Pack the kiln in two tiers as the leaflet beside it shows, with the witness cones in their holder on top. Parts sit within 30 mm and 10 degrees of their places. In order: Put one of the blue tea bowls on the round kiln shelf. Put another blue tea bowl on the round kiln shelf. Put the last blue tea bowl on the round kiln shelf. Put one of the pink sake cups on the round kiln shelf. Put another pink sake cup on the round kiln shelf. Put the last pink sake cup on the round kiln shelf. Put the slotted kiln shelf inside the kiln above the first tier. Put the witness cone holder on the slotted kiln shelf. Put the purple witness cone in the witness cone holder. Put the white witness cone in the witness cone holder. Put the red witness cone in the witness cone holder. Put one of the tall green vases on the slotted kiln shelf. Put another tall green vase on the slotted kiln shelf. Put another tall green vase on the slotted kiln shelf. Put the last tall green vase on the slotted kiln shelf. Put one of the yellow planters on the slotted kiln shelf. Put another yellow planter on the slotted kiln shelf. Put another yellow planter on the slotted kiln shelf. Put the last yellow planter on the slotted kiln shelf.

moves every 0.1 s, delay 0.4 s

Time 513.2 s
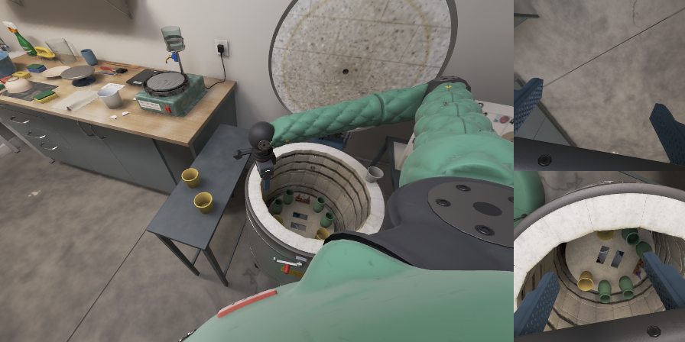C550 R502653366504600501474500597086e623573377 L285555258500600500414500450110e326540145 E470550

R446501487500500502500
R447501488e440514516
R449501488e441512513
R453500489500500501500e445511509
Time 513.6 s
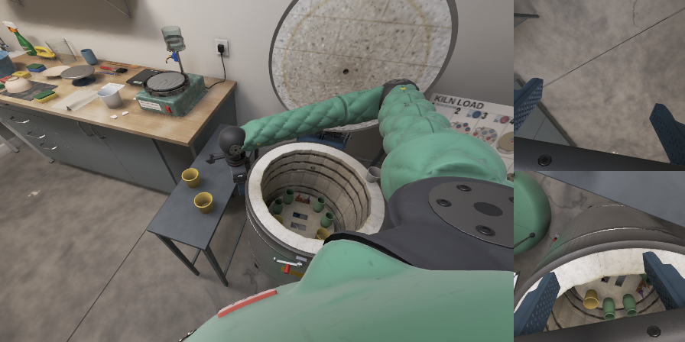C550 R479654361502600500474500597086e600580386 L285555258500600500414500450110e326540145 E470550

R461500490500500502500e454510505
R469500492e464507504
R483499495
hold
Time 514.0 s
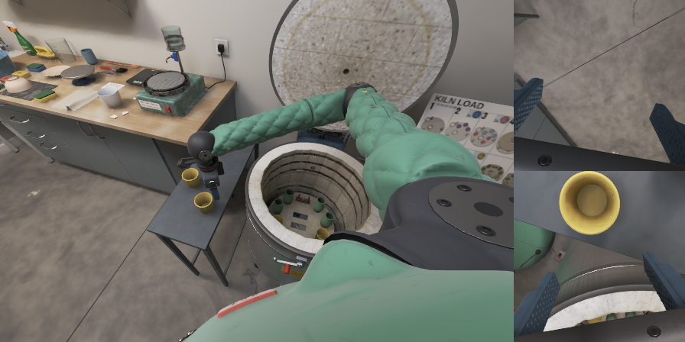C550 R458655356501600500474500597086e578585391 L286555258500600500414500450110e326540144 E470550

hold
R502499500
R501502500500500500508
R500514500
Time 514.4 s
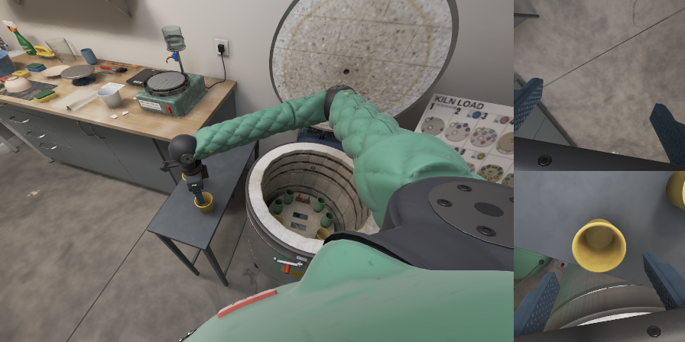C550 R449655354500600500474500597086e569587392 L286555258500600500414500450110e327540144 E470550

R501527499
R501534499
R502535500
R502529500
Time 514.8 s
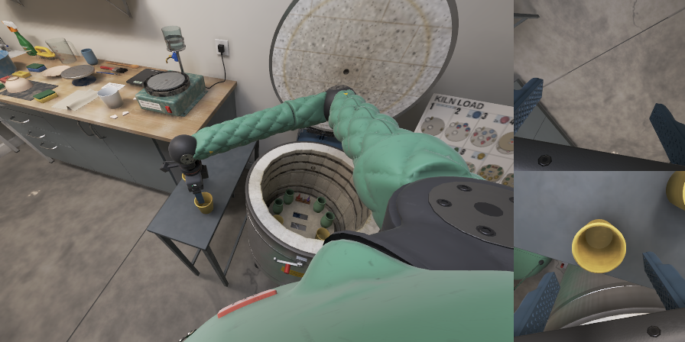C550 R448658354500600500474500597094e568588392 L286555258500600500414500450110e326540145 E470550

R501521500
R501511499
hold
hold
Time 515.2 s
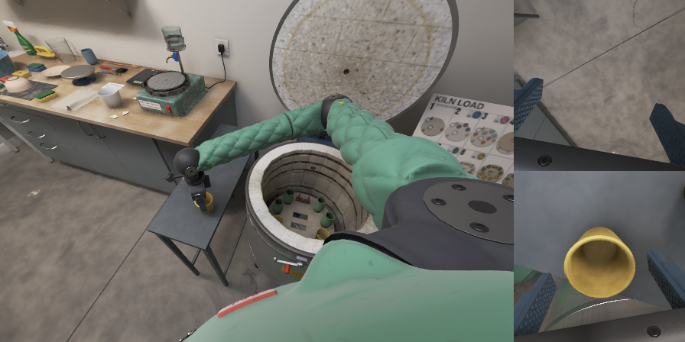C550 R449672354500600500474500597094e568595390 L286555258500600500414500450110e327540144 E470550

hold
hold
R501499500500500500494
hold
hold
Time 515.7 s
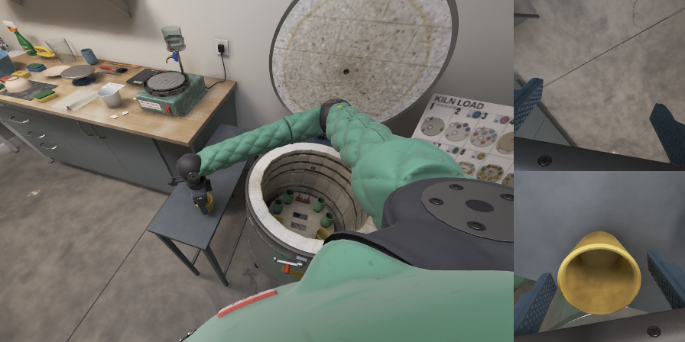C550 R449675354500600500474500597094e568597389 L286555258500600500414500450110e326540145 E470550

R501498499500500500494
hold
R501499499500500501494
hold
R502499500500500500494
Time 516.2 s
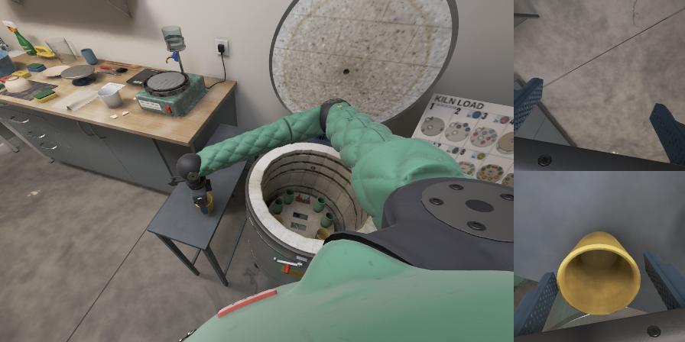C550 R449675354500600500474500597082e568597389 L286555258500600500414500450110e326540144 E470550

hold
R501499500500500500494
hold
R501499500500500500494
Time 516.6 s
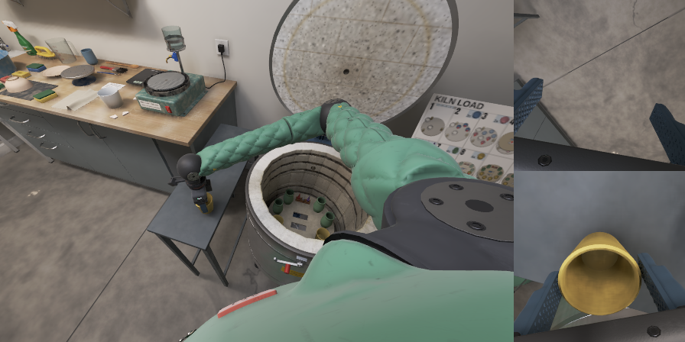C550 R449675354500600500474500597070e568597389 L286555258500600500414500450110e326540145 E470550

R502497500
R505485500
R511471501
R525466503
R540470505500501500500e537479501
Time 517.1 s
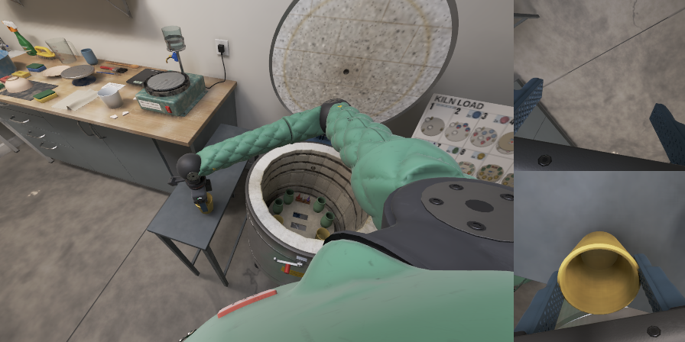C550 R449675354500600500474500597069e568596389 L286555258500600500414500450110e326540145 E470550

R550479507500502500500e547480497
R554487508500502500500
R556494508499503500500
R556497508500503500500
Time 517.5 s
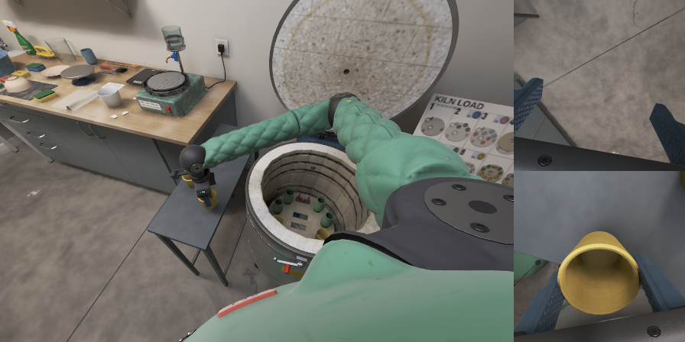C550 R458663355500600500474500597069e579589390 L286555258500600500414500450110e327540144 E470550

R557498508500504500500
R557498508500504500500e553483479
R556499508500503499500e551482478
R556499508500503499500e550482475
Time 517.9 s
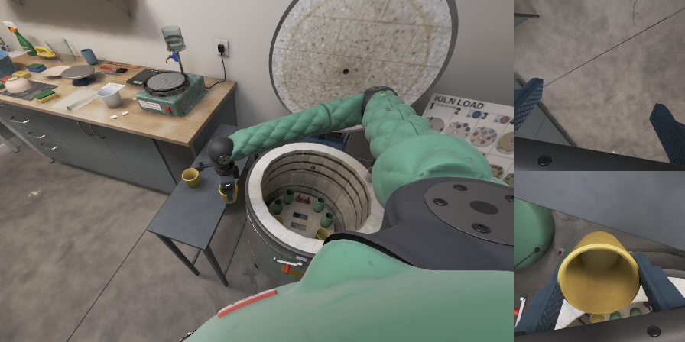C550 R480660359499600500478500598069e602583385 L286555258500600500414500450110e326540144 E470550

R557500508500504500500e550481471
R557500508500504500500
R557502507500504500500
R556504506500504500500
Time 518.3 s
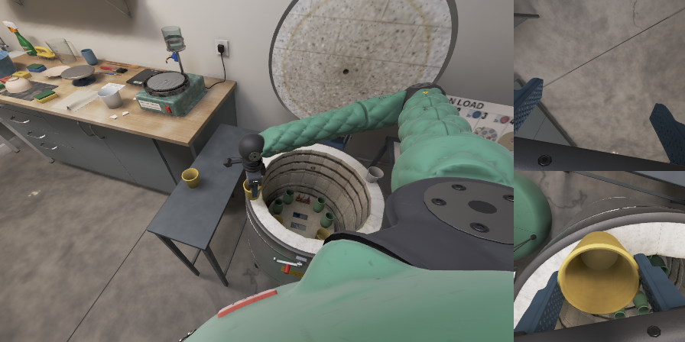C550 R503660362500600500483500599069e626576374 L285555258500600500414500450110e326540145 E470550

R554510505500504500500
R552517503500505499500
R547527500500505499500
R539535496500504500500
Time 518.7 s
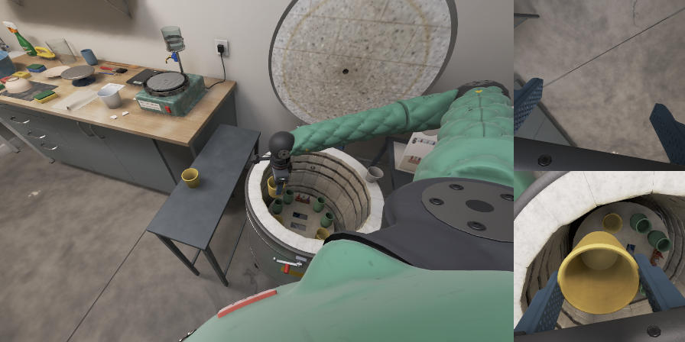C550 R526661366499600500489500599069e647567359 L285555258500600500414500450110e325540145 E470550

R527545491500504500500
R515550489500504500500
R503552486500504500500e484522515
R496551486500503500500e480525519
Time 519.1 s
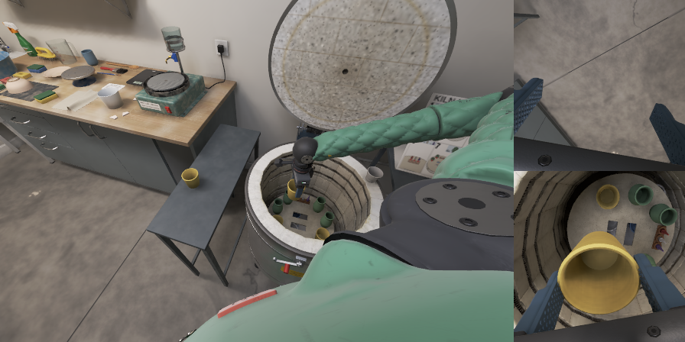C550 R545672366500600500496500600069e657562348 L285555258500600500414500450110e325540145 E470550

R493551485500503500500e477529519
R493553485500503500500e476533517
R495553487500504500500e477532515
R496553490e476532514
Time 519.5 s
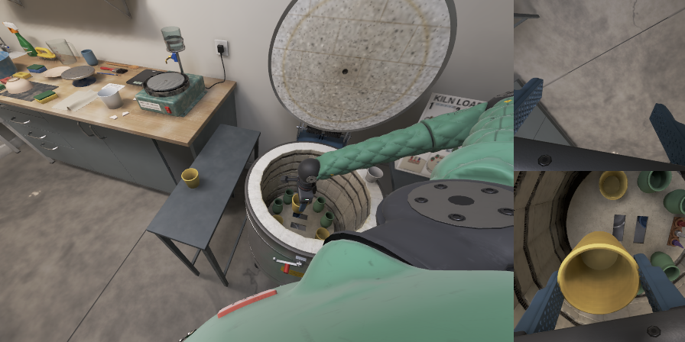C550 R548694361500600500501500600069e653570352 L285555258500600500414500450110e325540145 E470550

R497553492501503501500e476533511
R498554494
R499553496500502500500
R499552498
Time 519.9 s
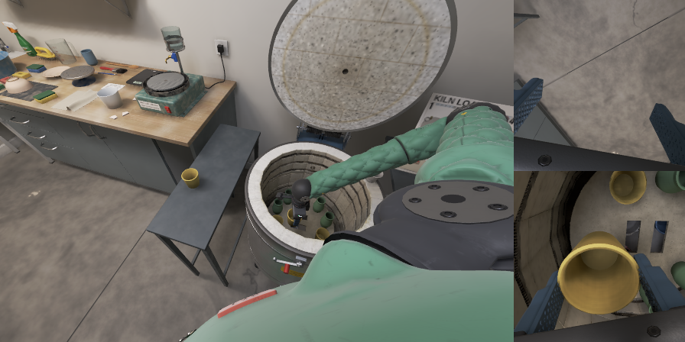C550 R545717356501600499506501600069e644583358 L285555258500600500414500450110e325540145 E470550

R500549499e476531504
R501543499e479526503
R501536499e482522502
R501528499e485519501
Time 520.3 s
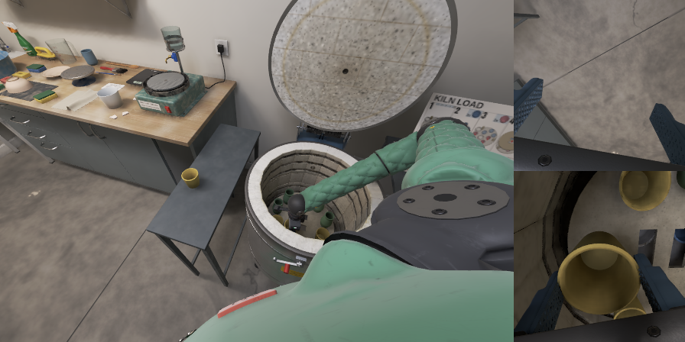C550 R544740354501600499509501600069e634597360 L285555258500600500414500450110e325540145 E470550

R501514500e492510501
Re496504501
hold
hold
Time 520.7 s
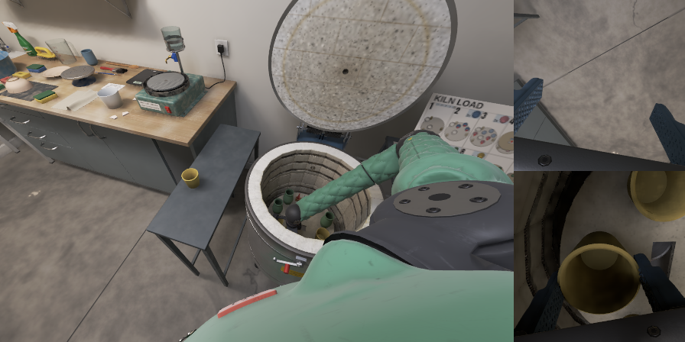C550 R544756354500600500509500600069e627607360 L285555258500600500414500450110e325540145 E470550

R501508500
R501517500
R501519500
R500514499
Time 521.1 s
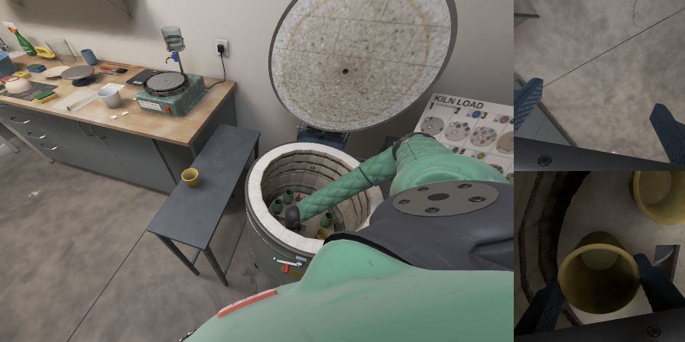C550 R544758354500600500508500600069e627608361 L285555258500600500414500450110e325540145 E470550

R501507499
hold
hold
hold
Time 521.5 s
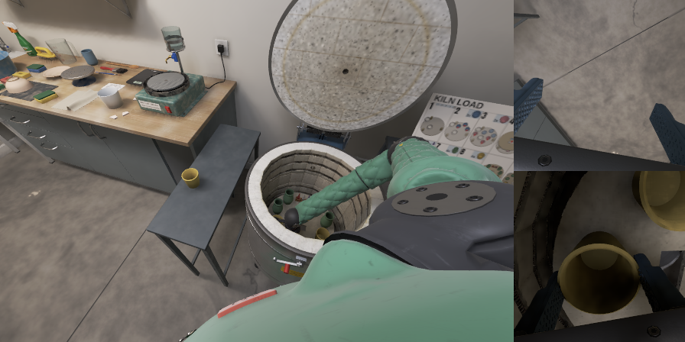C550 R544765354500600500508500600069e624612360 L285555258500600500414500450110e325540145 E470550

R501501500500500501518
hold
hold
R500499500501500500500
R500496500
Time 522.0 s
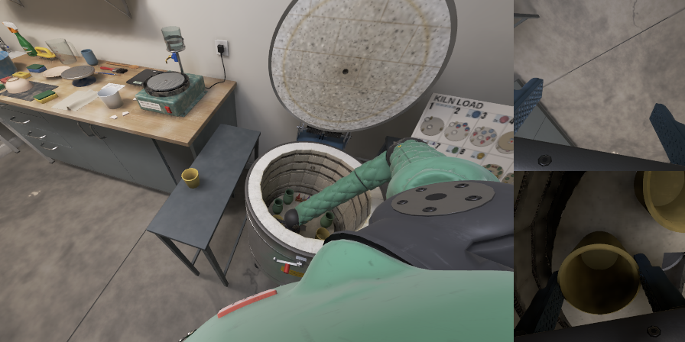C550 R544765354500600500508500600069e624613360 L285555258500600500414500450110e325540145 E470550

R500484500
R501469500e509481505
R501455500e515472505
R501447500e519469503
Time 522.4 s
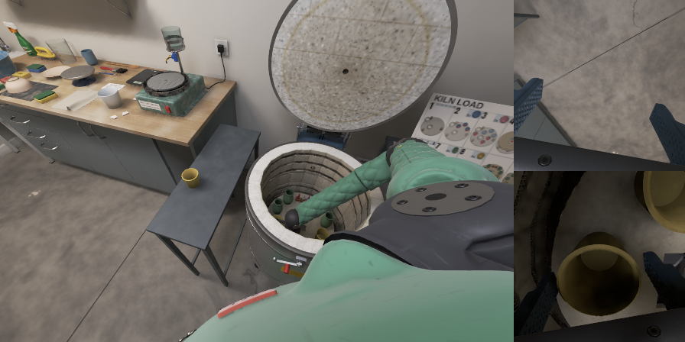C550 R544766354500600500508500600087e624613360 L285555258500600500414500450110e325540145 E470550

R502445500e521468500
R502444500e520468499
R502444502
R503445504
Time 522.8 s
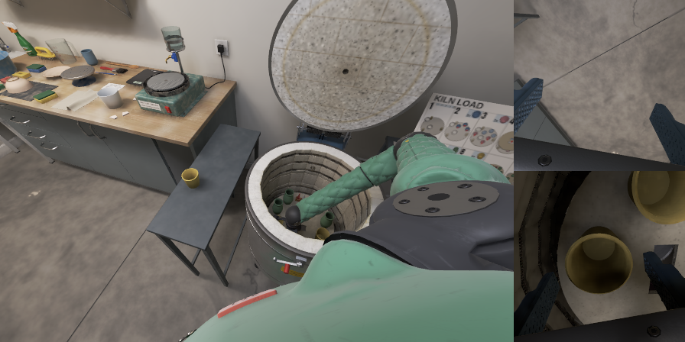C550 R544752354500600501509499600087e631602360 L285555258500600500414500450110e325540145 E470550

R505444506
R506444508
R506443510
R507445511
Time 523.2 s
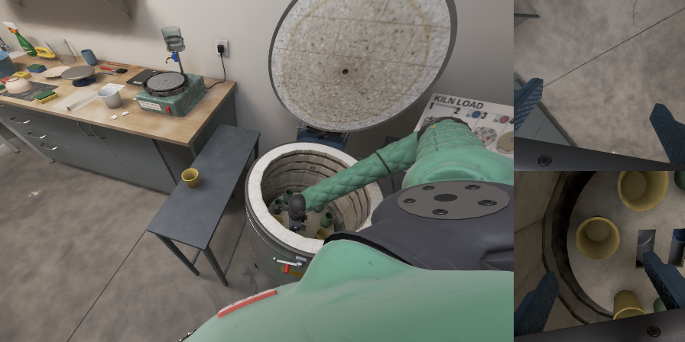C550 R545728355500600501508499600087e641588359 L285555258500600500414500450110e325540145 E470550

R508445512
R507446512
R505445513
R502446513
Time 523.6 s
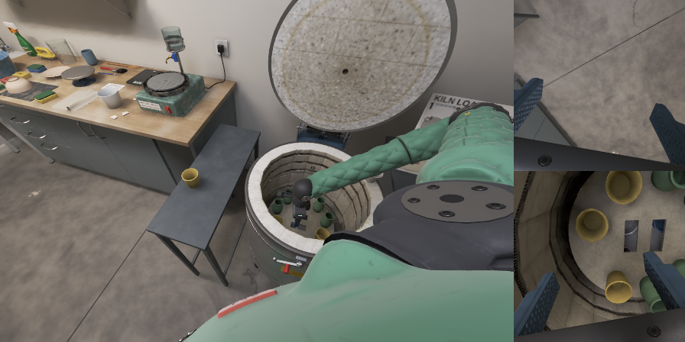C550 R547705359500600501508499600087e651575353 L285555258500600500414500450110e325540145 E470550

R495447514
R487449515
R475455515e489496515
R466461514e479505524
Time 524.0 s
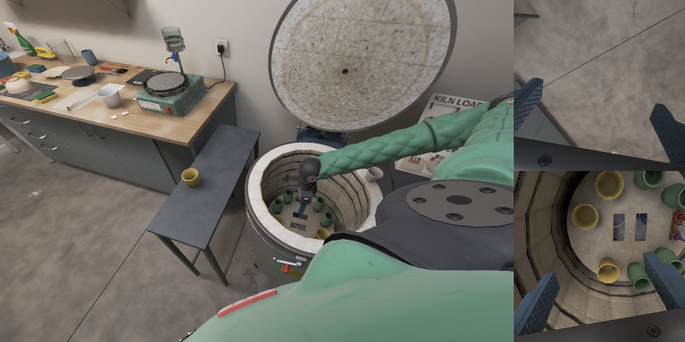C550 R549682364500600501508500600087e658564347 L285555258500600500414500450110e325540145 E470550

R455467514e469511534
R451477512e463516538
R448485510e457516541
R447490508
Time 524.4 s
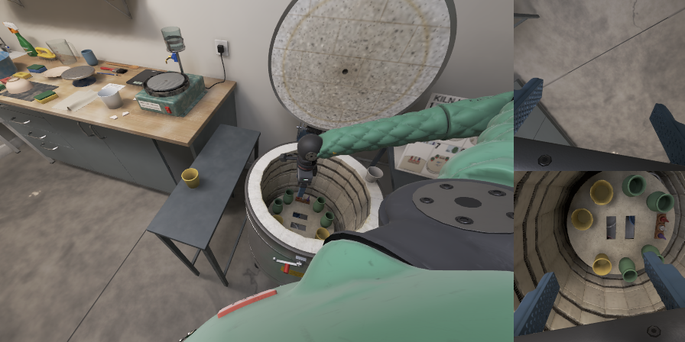C550 R541662370500600500509500600087e656561350 L285555258500600500414500450110e325540145 E470550

R446494507
R447497506
R446499506
R446501506e445516531
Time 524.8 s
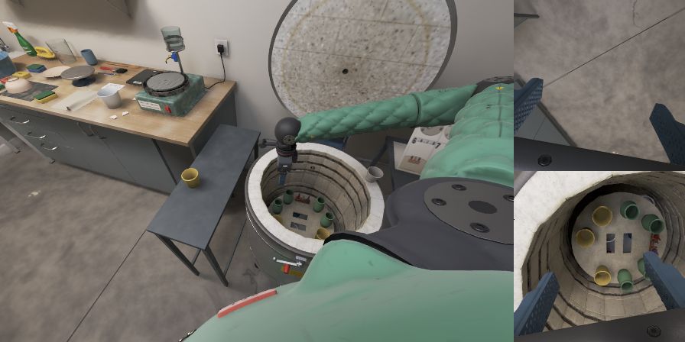C550 R520653375500600500508500600087e640567365 L285555258500600500414500450110e325540145 E470550

R446501505e443513529
R445501505
R445501505
R445501506
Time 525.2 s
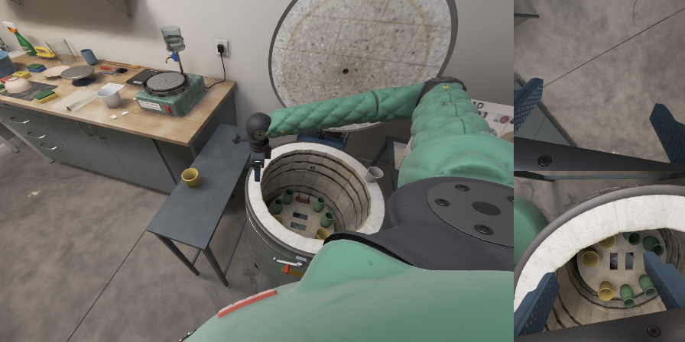C550 R497652377500600500508500600087e619574379 L285555258500600500414500450110e326540145 E470550

R446501506
R446501505e441510514
R446500505e441507512
R446500506e441505510
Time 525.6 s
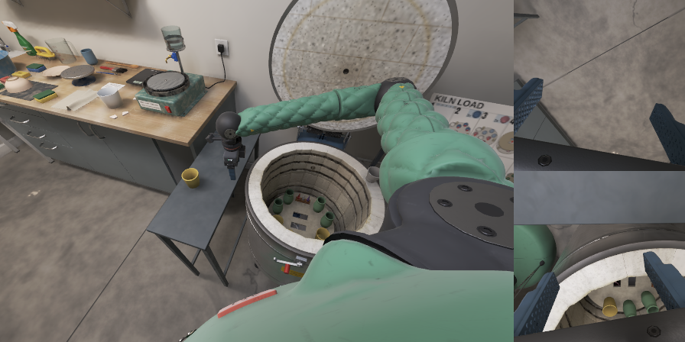C550 R474653380500600500508500600087e596579388 L285555258500600500414500450110e326540144 E470550

R449500506e444508506
R452500505e447509503
R460500504e454507501
R469500503e463503501
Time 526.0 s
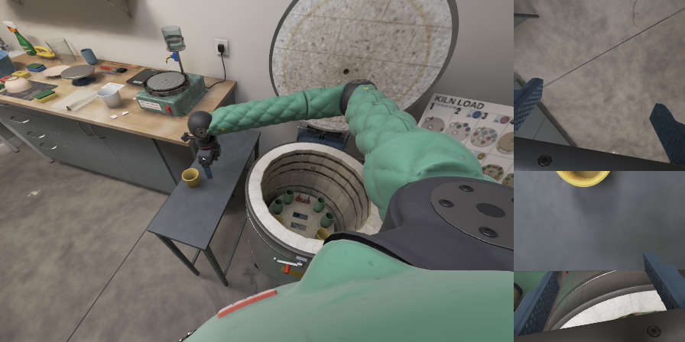C550 R451654382500600500509500600087e573582393 L286555258500600500414500450110e326541144 E470550

R484499501e477503500
R495499500e488504499
Re494503499
hold
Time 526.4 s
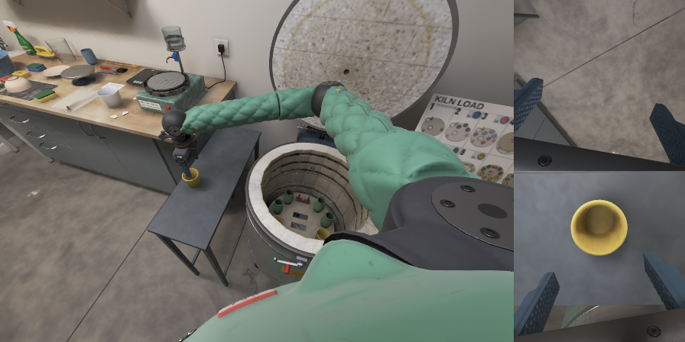C550 R432655384500600500508500600087e556584394 L286555258500600500414500450110e327541144 E470550

hold
hold
R501513502500500500508
R502528504
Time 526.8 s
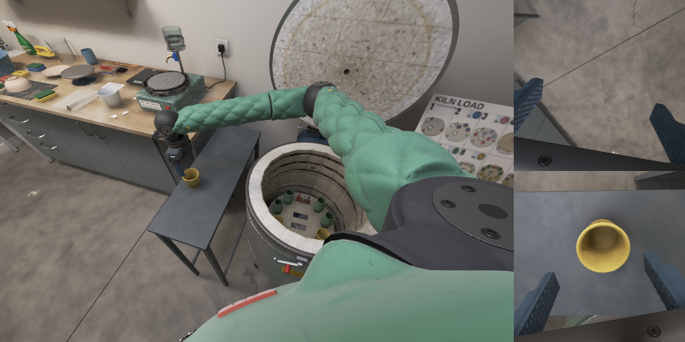C550 R429655384500600500508500600087e555585394 L286555258500600500414500450110e327541144 E470550

R502537503
R501533501
R502529499
R502521499
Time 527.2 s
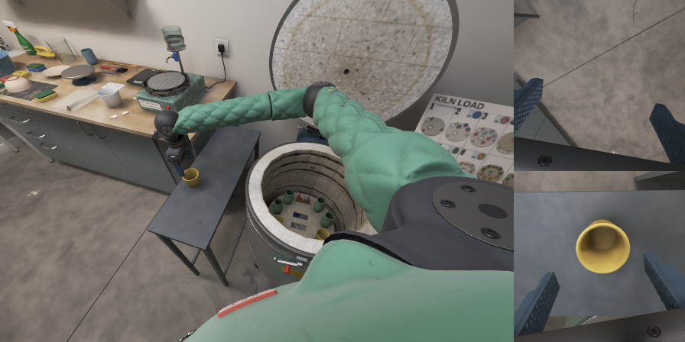C550 R429659385500600500508500600093e554587393 L286555258500600500414500450110e327541144 E470550

R501511499
hold
R501499500
hold
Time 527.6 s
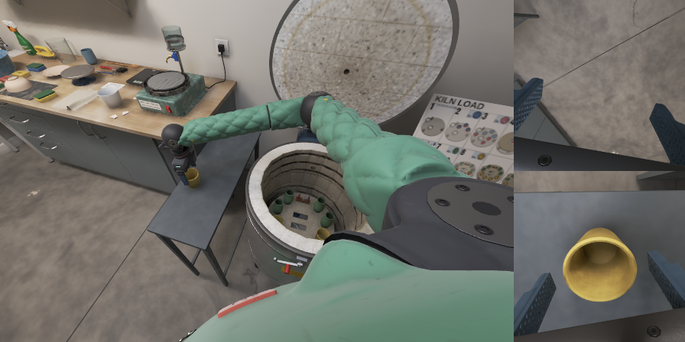C550 R429673386500600500508500600095e553593391 L286555258500600500414500450110e327541144 E470550

hold
hold
R501498500500500500494
hold
hold
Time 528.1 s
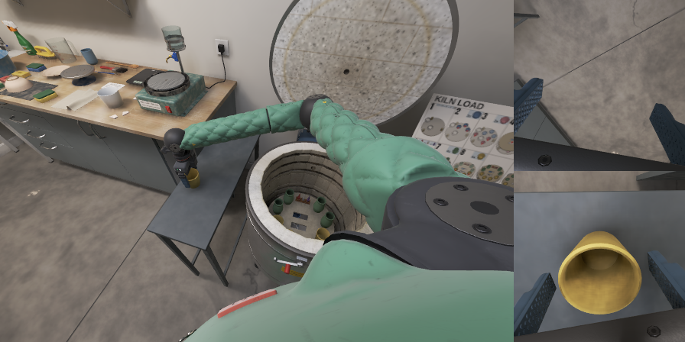C550 R429675386500600500508500600095e553594391 L286555258500600500414500450110e327541144 E470550

R501499499500500500494
hold
R501499499500500500494
hold
R502498500500500501494
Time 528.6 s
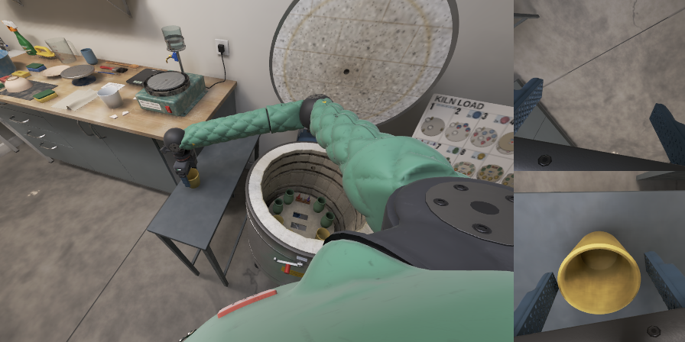C550 R429675386500600500508500600083e553594391 L286555258500600500414500450110e327541144 E470550

hold
R501498500500500500494
R501499499
R501499499500500500494
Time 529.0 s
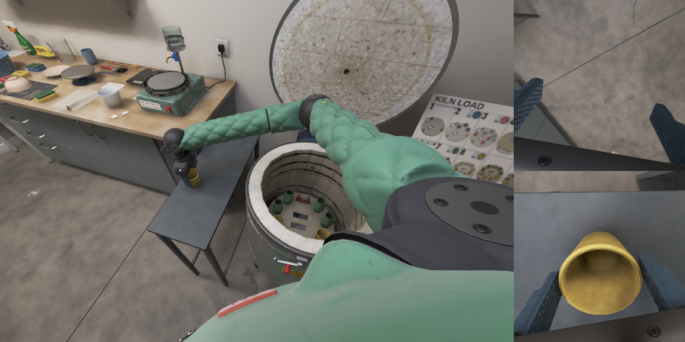C550 R429675386500600500508500600071e553594391 L286555258500600500414500450110e327541144 E470550

R503491499
R507478499
R517468498
R533467496
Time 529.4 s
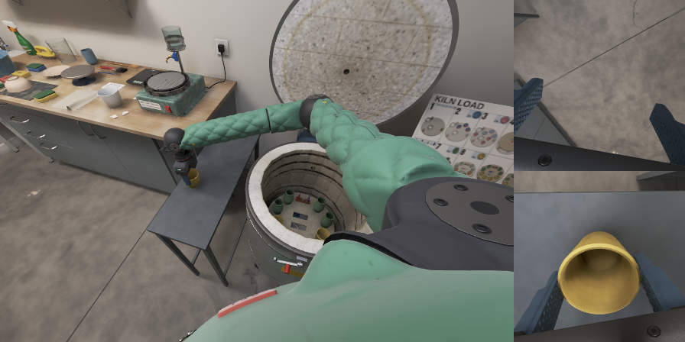C550 R429675386500600500508500600070e553594391 L286555258500600500414500450110e327541144 E470550

R547474494e539485502
R553483493e544488499
R557490492e547490496
R557495492
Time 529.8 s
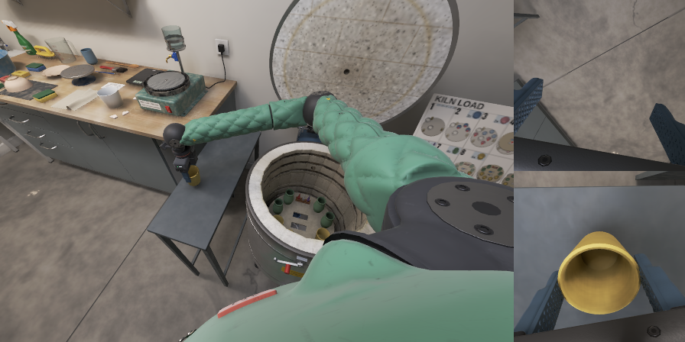C550 R434666385500600500508500600070e562589392 L286555257500600500414500450110e327541144 E470550

R557498493
R556500493
R558500492
R557499492
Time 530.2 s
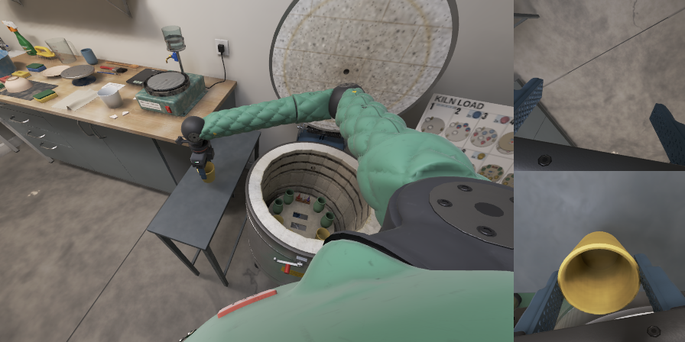C550 R455660382499600500508500600070e583583391 L286555258500600500414500450110e326541144 E470550

R558498492
R557499492e548487480
R556499492e546485478
R556499493e546486475
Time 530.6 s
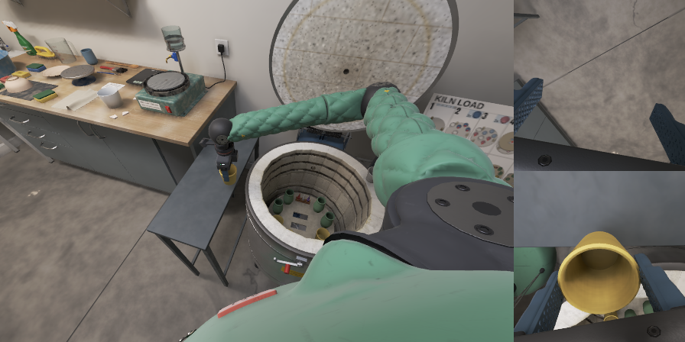C550 R478660379500600500508500600070e605580384 L286555258500600500414500450110e326541144 E470550

R557499492e546485472
R557499492e544484470
R557499492e544483467
R558501492e542481465
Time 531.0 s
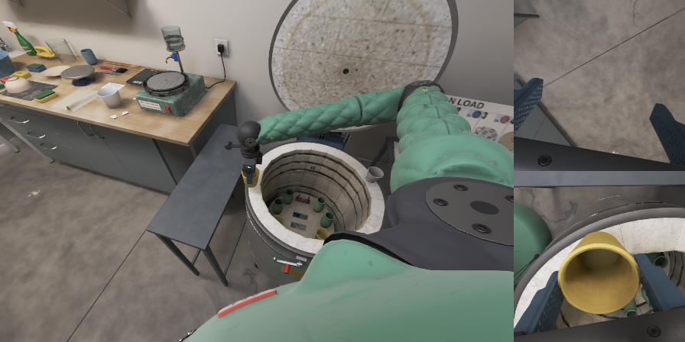C550 R501660376500600500508500600070e627574374 L285555258500600500414500450110e326540144 E470550

R557503491
R555506490
R555512488
R552517487
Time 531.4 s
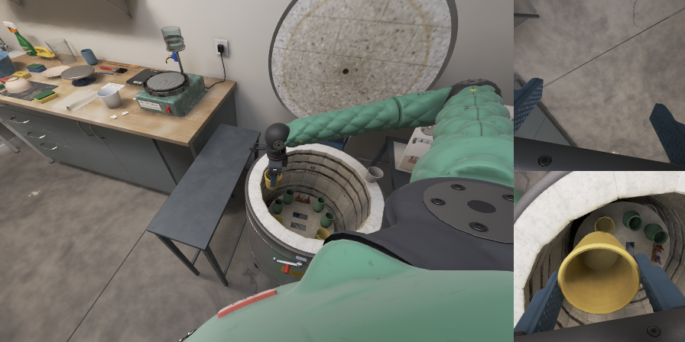C550 R524660373500600500508500600070e647566359 L285555258500600500414500450110e325540145 E470550

R547523485
R541531482
R534538480
R526544480
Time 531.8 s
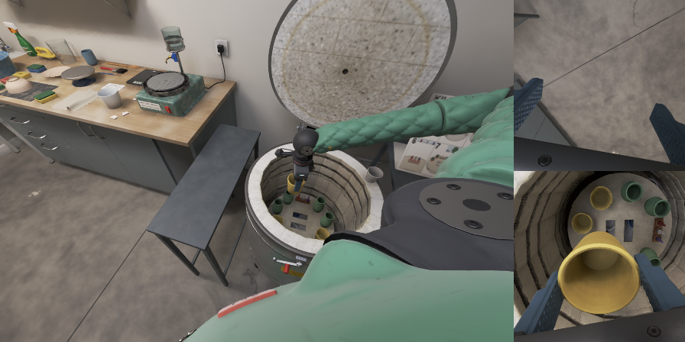C550 R546664369500600500508500600070e661558343 L285555258500600500414500450110e325540145 E470550

R517548480
R511550479
R507550480
R506552480
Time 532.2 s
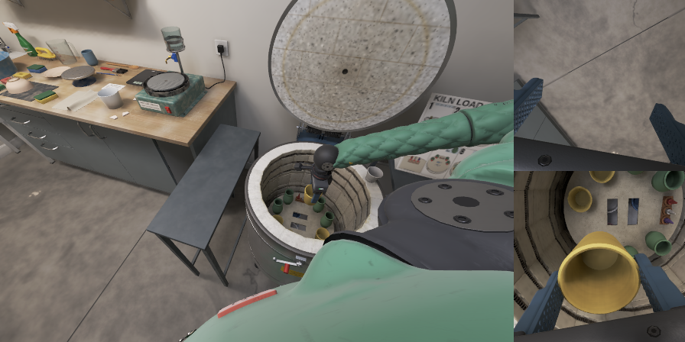C550 R562678362500600500508500600070e666556337 L285555258500600500414500450110e325540146 E470550

R506553482e482528519
R505553484e480530519
R503552489e478531519
R503553490
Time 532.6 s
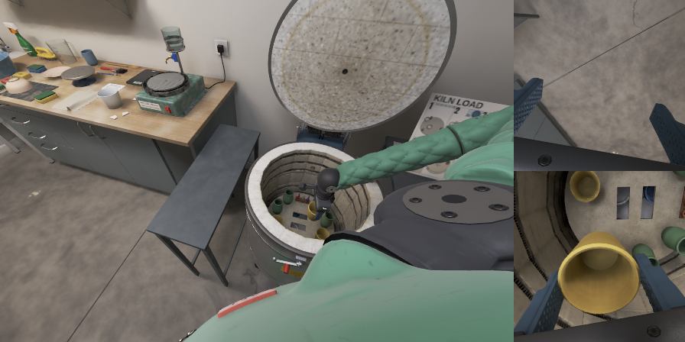C550 R566700354500600500508500600070e661565343 L285555258500600500414500450110e325540145 E470550

R502553494
R502554495
R501550498
R501546499e476532511
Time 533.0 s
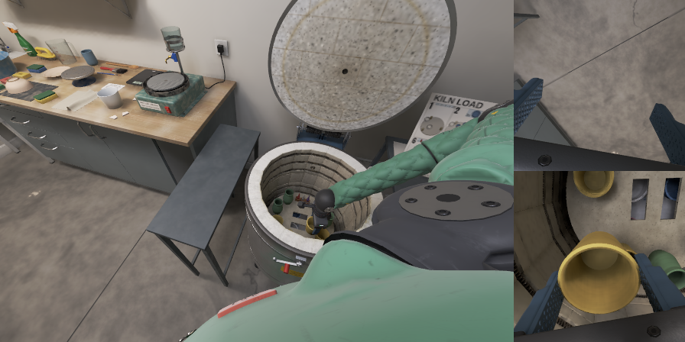C550 R568723348500600500508500600070e653578350 L285555258500600500414500450110e325540145 E470550

R500540500
R500532500
R501521500
hold
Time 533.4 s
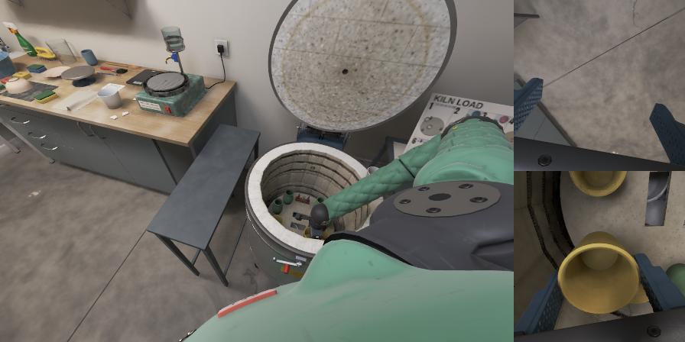C550 R568746347500600500508500600070e644592354 L285555258500600500414500450110e325540145 E470550

R501500500
hold
hold
R501509499
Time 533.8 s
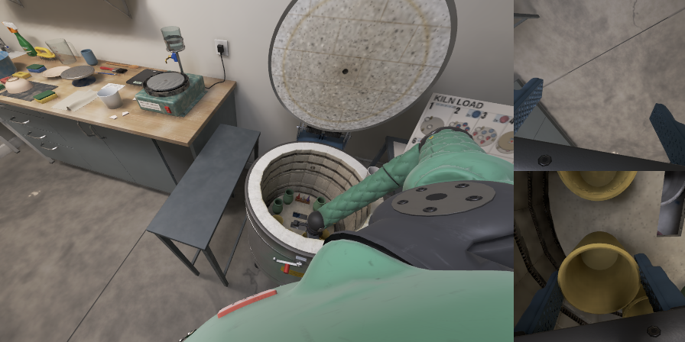C550 R568758347500600500508500600070e639599355 L285555258500600500414500450110e325540145 E470550

R501518499
R501520499
R501514500
R501507500
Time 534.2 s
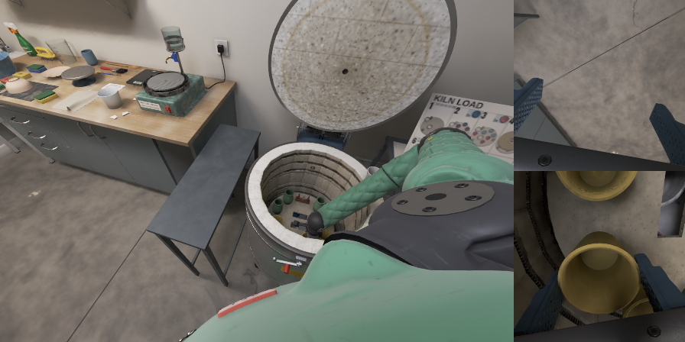C550 R568758347500600500508500600070e639600355 L285555258500600500414500450110e325540145 E470550

hold
hold
hold
R501502499500500500516
